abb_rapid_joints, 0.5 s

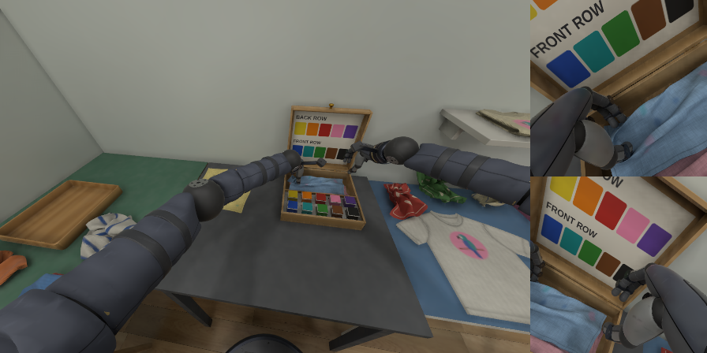R joints 95 51 -105 86 -119 37 -123, 697 -266 946, 21 16 -97, 98 0 21, 39, tips 15 20 124, 24 74 125, 7 74 125, -10 40 66, -21 39 60. L joints 74 -6 -84 38 48 -46 54, 729 -92 835, 7 -17 -98, -99 11 -9, 28, tips 15 -26 124, 24 -68 125, 6 -69 125, -10 -40 66, -21 -39 60. Torso joints 652. Base. Head 5 42. Camera 134 7 1371, 74 7 -67, 9 -100 0
T_ROB_R: MoveAbsJ [95.2,50.8,-105.3,86.4,-119.4,36.9,-123.5], vmax, fine, tool0;
T_ROB_R: g_MoveTo 39.2;
T_ROB_R: Set_thumb [14.9,19.8,124.4];
T_ROB_R: Set_index [23.9,74.1,125.4];
T_ROB_R: Set_middle [6.8,73.9,125.5];
T_ROB_R: Set_ring [-9.9,40.2,65.9];
T_ROB_R: Set_little [-21.2,39.0,59.6];
T_ROB_L: MoveAbsJ [73.7,-6.3,-83.8,38.3,47.6,-45.9,53.7], vmax, fine, tool0;
T_ROB_L: g_MoveTo 27.9;
T_ROB_L: Set_thumb [14.7,-25.6,124.3];
T_ROB_L: Set_index [23.6,-68.4,125.3];
T_ROB_L: Set_middle [6.3,-68.6,125.1];
T_ROB_L: Set_ring [-9.8,-39.9,66.3];
T_ROB_L: Set_little [-21.4,-39.1,59.5];
Set_torso [652.4];
Set_base [0.0,0.0,0.0];
Set_head [5.0,41.9];

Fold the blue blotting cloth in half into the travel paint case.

T_ROB_R: g_MoveTo 39.1;
T_ROB_R: Set_thumb [15.1,20.2,124.5];
T_ROB_R: Set_index [23.9,73.4,125.4];
T_ROB_R: Set_middle [6.7,74.0,125.4];
T_ROB_R: Set_ring [-9.9,40.2,66.1];
T_ROB_R: Set_little [-21.0,38.9,59.6];
T_ROB_L: MoveAbsJ [73.8,-6.2,-83.8,38.4,47.6,-45.9,53.7], vmax, fine, tool0;
T_ROB_L: g_MoveTo 0.0;
T_ROB_L: Set_thumb [18.8,-59.3,112.6];
T_ROB_L: Set_index [21.8,-50.6,120.4];
T_ROB_L: Set_middle [6.0,-51.9,118.9];
T_ROB_L: Set_ring [-9.8,-39.9,61.5];
T_ROB_L: Set_little [-20.3,-40.1,54.8];
Set_base [0.1,0.0,0.0];
Set_head [5.1,41.9];
